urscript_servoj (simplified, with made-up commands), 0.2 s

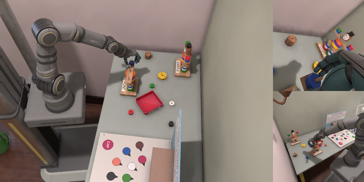R joints -62 8 -36 126 -4 11 13, 439 189 914, 1 0 -100, 95 32 1, 36, tips 12 15 105, 18 63 105, 3 64 106. Torso joints 507. Base. Camera 399 -717 1961, 4 56 -83, 100 -8 -1
servoj([-1.0763, 0.1331, -0.6308, 2.1981, -0.0718, 0.1904, 0.2222])
rq_move(141)
set_thumb([0.012, 0.015, 0.105])
set_index([0.018, 0.063, 0.105])
set_middle([0.003, 0.064, 0.106])
set_torso([0.507])
set_base([0.000, 0.000, 0.0000])

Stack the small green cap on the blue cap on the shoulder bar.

servoj([-1.0780, 0.0820, -0.6395, 2.1699, -0.0846, 0.2583, 0.1938])
rq_move(138)
set_thumb([0.012, 0.014, 0.105])
set_index([0.018, 0.064, 0.105])
set_middle([0.004, 0.065, 0.106])
